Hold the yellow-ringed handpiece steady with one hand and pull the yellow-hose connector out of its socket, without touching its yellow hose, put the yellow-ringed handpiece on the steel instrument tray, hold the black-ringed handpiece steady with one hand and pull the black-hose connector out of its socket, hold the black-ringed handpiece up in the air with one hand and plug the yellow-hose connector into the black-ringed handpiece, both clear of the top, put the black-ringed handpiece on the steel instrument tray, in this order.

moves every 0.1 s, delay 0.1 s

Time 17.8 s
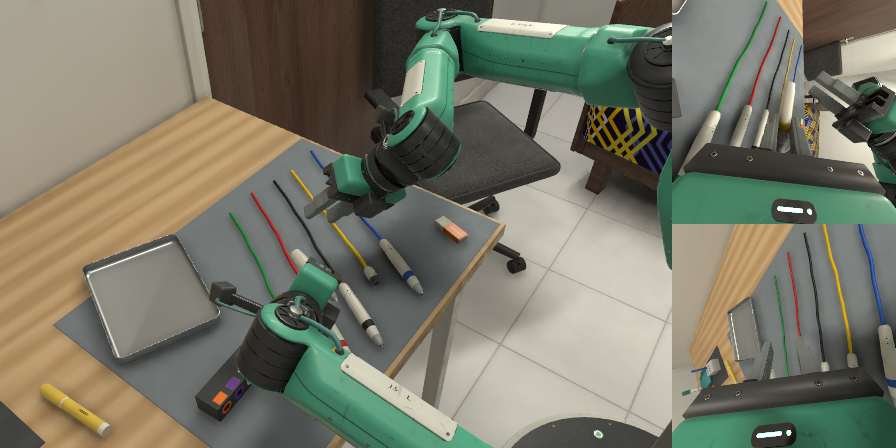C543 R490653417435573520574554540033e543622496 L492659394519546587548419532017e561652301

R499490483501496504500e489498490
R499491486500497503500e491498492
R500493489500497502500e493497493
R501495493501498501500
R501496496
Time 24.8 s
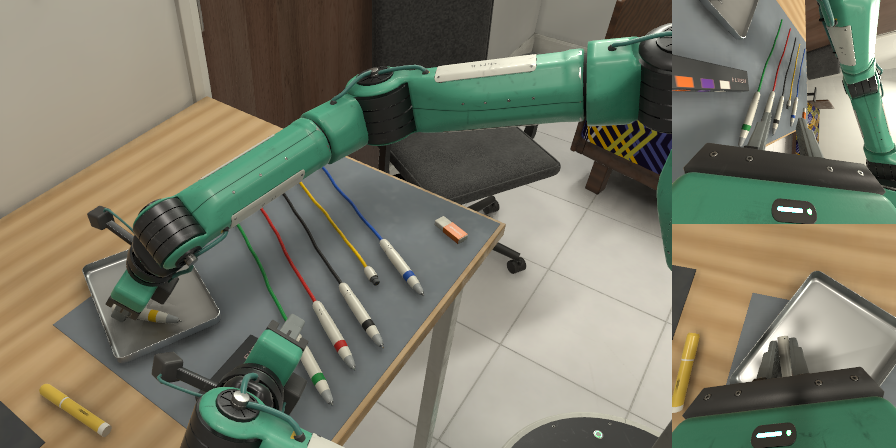C543 R416682397449585512522500597016e516624450 L483653364519546587549419532038e559646288

hold
hold
R501499500
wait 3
R502498500
hold
R501498499
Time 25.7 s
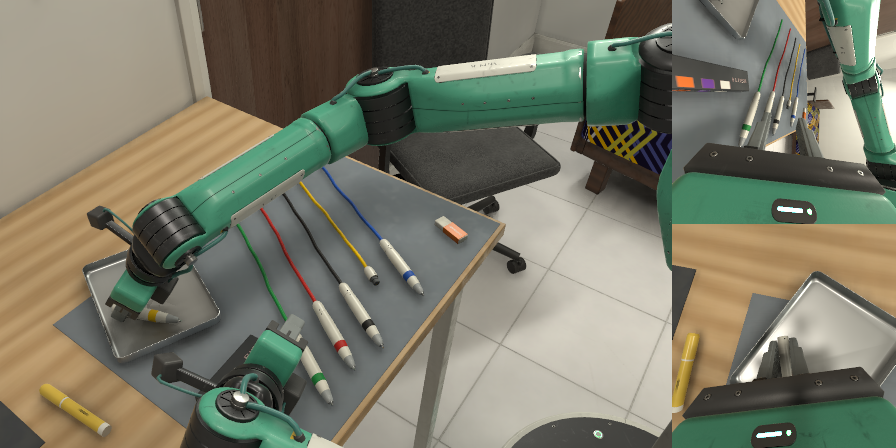C543 R416682397449585512522500597016e516624450 L482653364519546587549419532038e559646288

hold
hold
hold
R502498500500500500518
hold
hold
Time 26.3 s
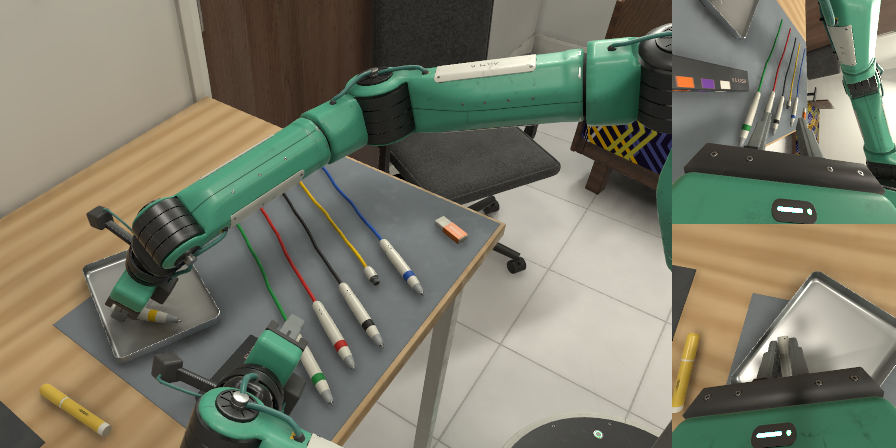C543 R416682397449585512522500597031e516624450 L483653364519546587549419532038e559646288

R501499499
R501498499
R504492499
R508484498
R515473498500502501500
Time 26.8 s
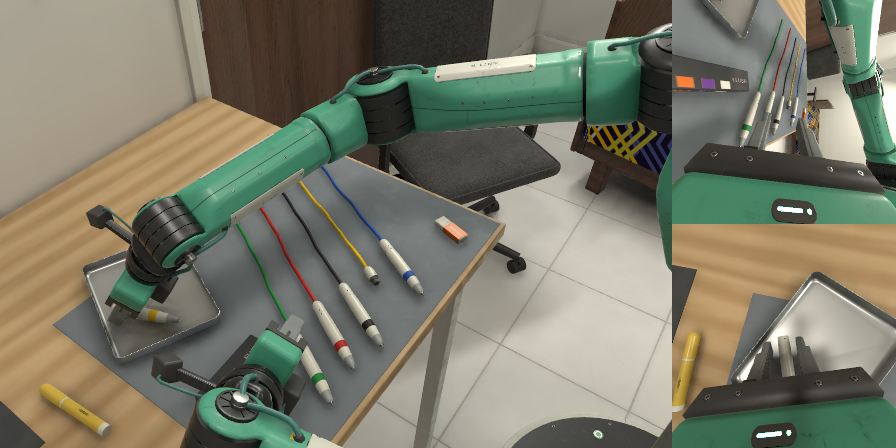C543 R416680397449585512522500597034e516622451 L482653364519546587548419532038e559646288

R522464498500504501500
R534469500500507500500
R546481503501512500500
R551491504501516500500
R554497504500517500500
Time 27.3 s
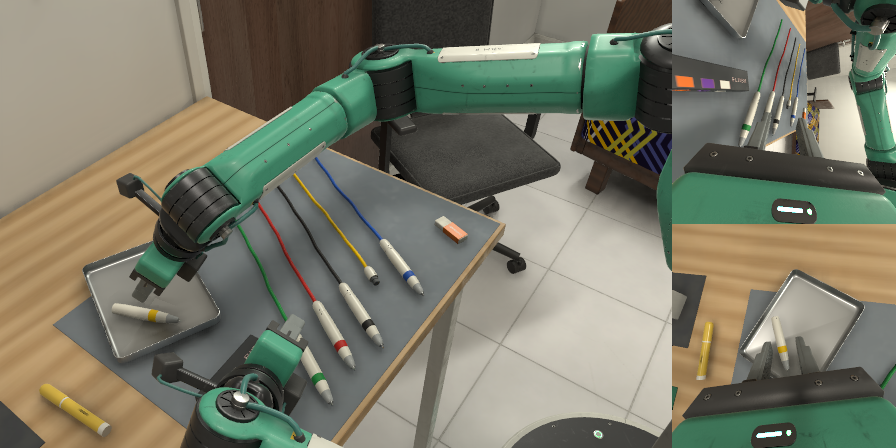C543 R434667397450584519536500593034e519619462 L483653364519546587548419532038e559646288

R555499505500517500500
R555499505501518500500
R555500504501518500500e503504504
R556500504501518500500e500494503
R556499504501518499500e498485504
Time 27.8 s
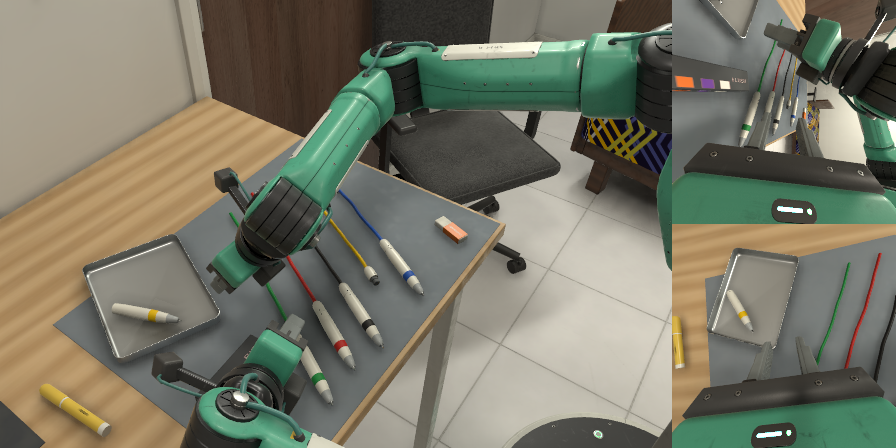C543 R464667400458584535564501577034e522620468 L483653364519546587549419532038e559646288

R556499504501517499500e496480501
R556499504501517500500e495477499
R555500504500518500500e495478497
R550506506500517499500e496483496
R541515508501514499500e497489497
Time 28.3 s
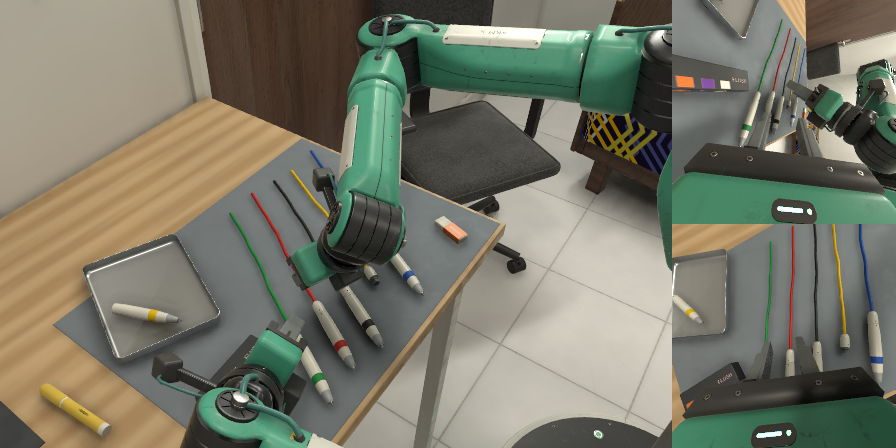C543 R493667402470583547585501552034e520609468 L483653364519546587549419532038e559646288

R525519508501509499500e498493497
R510518506e499496499
R503511503
R501503501500501500500
hold
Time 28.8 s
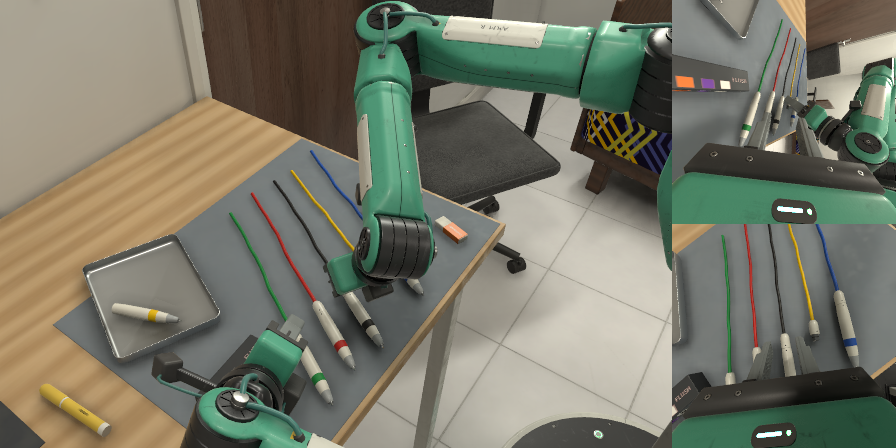C543 R502675406476583551590500543034e520607468 L482653364519546587548419532038e559646288

hold
R500504502500499500500
R499509505
R499512506500499500500
R499513505
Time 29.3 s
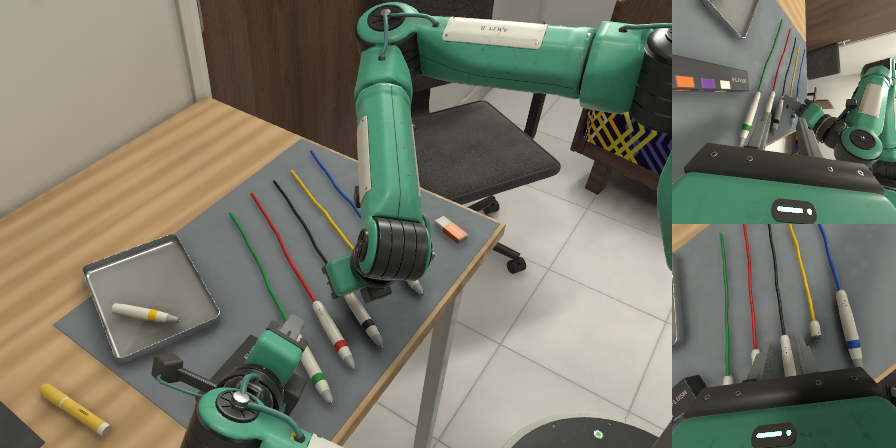C543 R501678407476583550590500543034e520609469 L483653364519546587549419532038e559646288

R499511503
R500507502
R501503501500500500500
hold
R501499499
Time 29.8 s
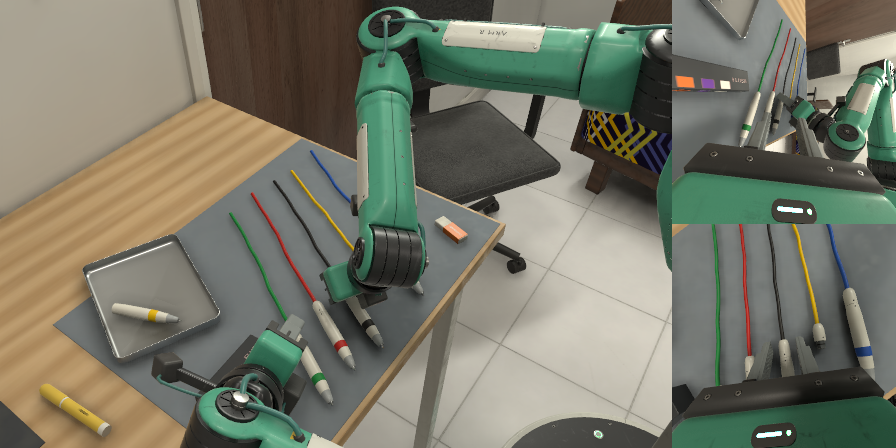C543 R500683409476583550590500544034e521610470 L483653364519546587549419532038e559646288

hold
hold
hold
R501499499500500500465
hold
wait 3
